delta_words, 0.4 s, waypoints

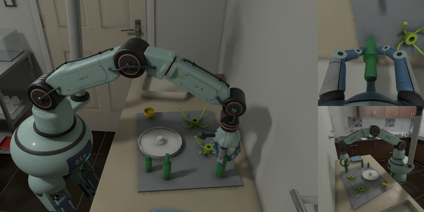R 240 713 710, 0 100 1, 45 -1 89, 28, tips 0 -22 145, 19 11 145, -19 11 145. Base. Camera 818, 0 56 83, 100 0 0

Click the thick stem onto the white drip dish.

R left 33 up 30 away 26 close 15t500527484i465480472m535479472 B500500500
